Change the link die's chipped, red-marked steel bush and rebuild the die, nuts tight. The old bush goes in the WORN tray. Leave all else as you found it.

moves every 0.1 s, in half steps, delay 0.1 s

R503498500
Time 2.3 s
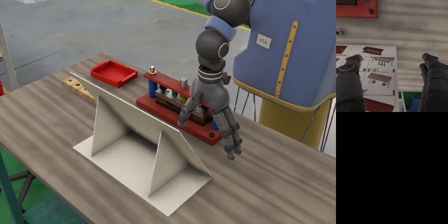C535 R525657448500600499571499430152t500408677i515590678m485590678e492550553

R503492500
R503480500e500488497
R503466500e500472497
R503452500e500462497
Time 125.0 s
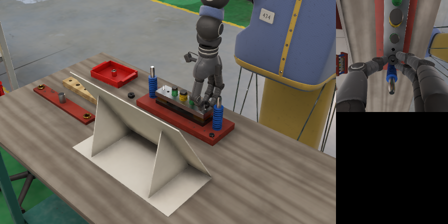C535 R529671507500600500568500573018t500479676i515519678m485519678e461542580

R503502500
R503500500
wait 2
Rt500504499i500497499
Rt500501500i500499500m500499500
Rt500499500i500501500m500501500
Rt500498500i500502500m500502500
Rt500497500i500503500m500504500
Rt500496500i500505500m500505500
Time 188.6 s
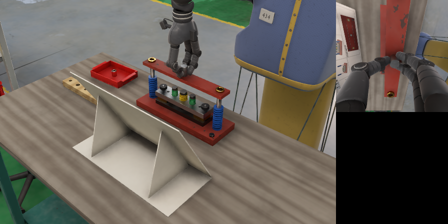C535 R511648523502600503567497574011t500485676i515519678m485517678e458530612

R503488500
hold
hold
R504494498e500502497
R504502498e498506496
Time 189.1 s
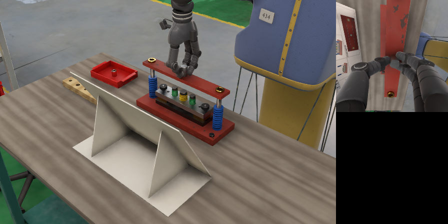C535 R511648523502600503567497574011t500485676i515519678m485517678e458530612

R503506500503500500500e496508493
R501504501e497508494
Re497504500
R504490501
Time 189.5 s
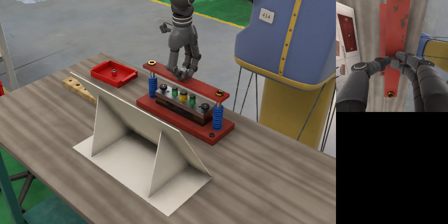C535 R511652523502600504567496574011t500485676i515519678m485517678e458532610

hold
hold
R504490498
R504494498501502501500
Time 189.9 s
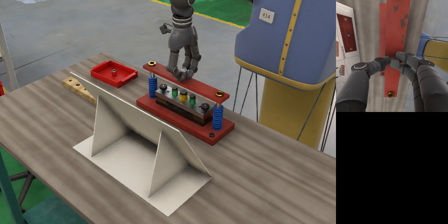C535 R511652523502600504567496574011t500485676i515519678m485517678e458532609

R504504498e501506490
R503514500501500501500e495512490
R503516500e493516493
R503512500e493514496
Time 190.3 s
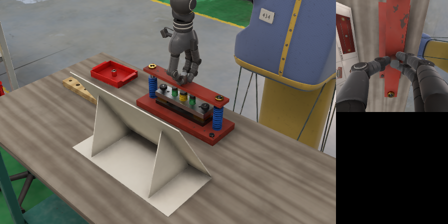C535 R511656523501600505568496573011t500485676i515519678m485517678e457533607

R503508500e494510497
R504504498e496510496
R504496498e497506500
Re499502504
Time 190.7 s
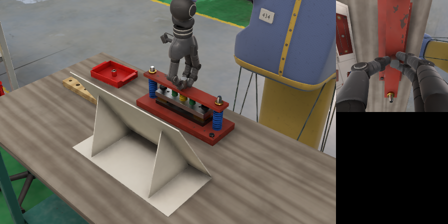C535 R511661523501600505568496573011t500485676i515519678m485517678e456536605

Re500498506
hold
R503498500t500524488i500480492m500481492
Rt500509497i500493498m500493498
Rt500499500i500501500m500501500
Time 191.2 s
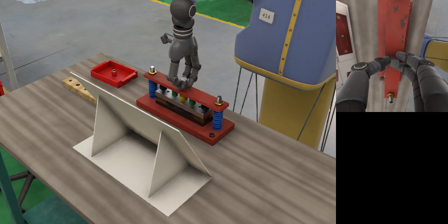C535 R511661523501600504568496573011t500485676i515520678m485518678e456536605

Rt500498500i500502500m500502500
Rt500497500i500503500m500503500
Rt500496499i500503499m500504499
Rt500485500i500511499m500513500
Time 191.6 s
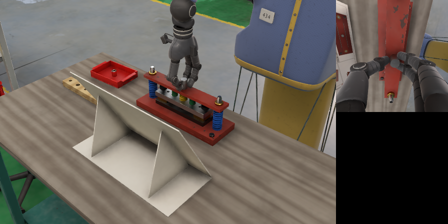C535 R511661523501600504568496573017t500482676i515523679m485520678e456536605

Rt500478500i500522498m500523499
Rt500475501i500523500m500524500
Ri500513500m500515500
hold
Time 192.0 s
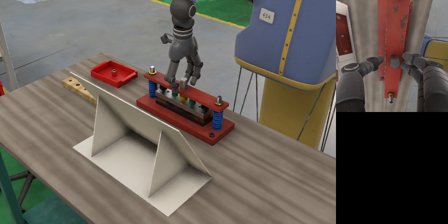C535 R511661523501600504568496573056t500462677i515541677m485540678e456536605

Rm500501500
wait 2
R503496500
R503482500e505490510
R503464500e508480518
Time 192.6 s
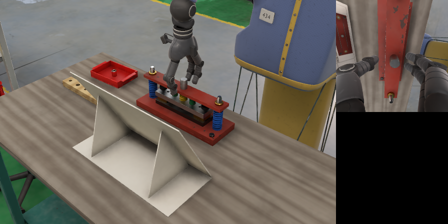C535 R511661523501600505568496573070t500453677i515546678m485546678e456536605

R504446501e511474524
R507436504e511472529
R516422512499500501500e517464541
R525414523499500501500e518460550
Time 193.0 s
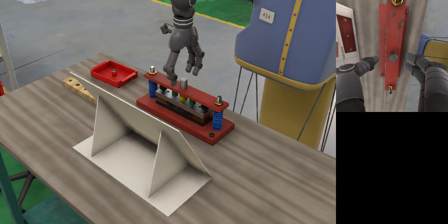C535 R512649523501600504568496573070t500453677i515546678m485546678e460528612

R535410533499500501500e521458556
R538416538499500501500e521462556
R539428540497500500500e521468553
R536442534497500500500
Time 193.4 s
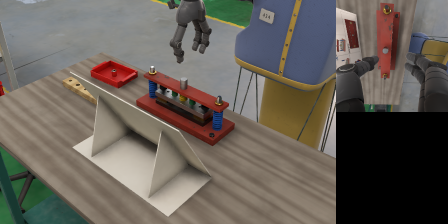C535 R518632530500600502568499573070t500453677i515546678m485546678e464521621

R529464527
R522482518500500500500
R513494510
hold
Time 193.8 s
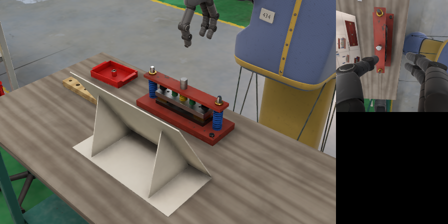C535 R524624536499600500568501573070t500453677i515546678m485546678e467516628

hold
hold
hold
hold
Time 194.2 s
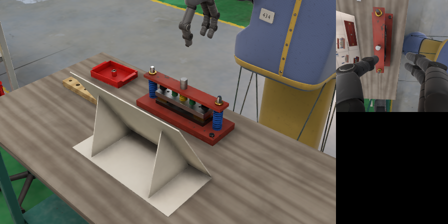C535 R524624536500600500568500573070t500453677i515546678m485546678e467516628

hold
hold
hold
hold
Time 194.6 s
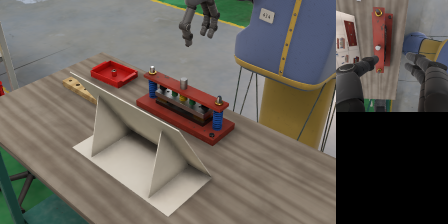C535 R524624536500600500568500573070t500453677i515546678m485546678e467516628

hold
hold
hold
hold
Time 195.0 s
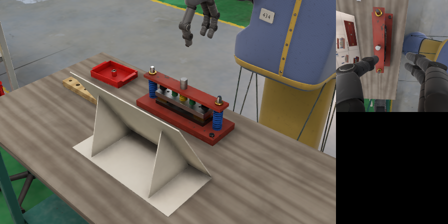C535 R524624536500600500568500573070t500453677i515546678m485546678e467516628

done
